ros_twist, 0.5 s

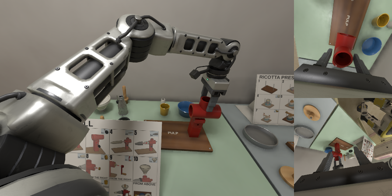R 460 -239 316, -2 61 -79, -100 -3 0, 66. L 565 132 210, 0 0 -100, 79 61 0, 67. Base. Head 41 34. Camera 107 58 499, 63 54 -56, 66 -75 0

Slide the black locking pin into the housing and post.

right_twist: {linear: {x: 0.000, y: 0.000, z: 0.000}, angular: {x: 0.00, y: 0.00, z: 0.00}}
right_gripper: {position: 0.066}
left_twist: {linear: {x: -0.004, y: 0.009, z: 0.096}, angular: {x: 0.00, y: 0.00, z: 0.00}}
left_gripper: {position: 0.067}
cmd_vel: {linear: {x: 0.000, y: 0.000}, angular: {z: 0.000}}
head: {pan: 0.00, tilt: 0.00}
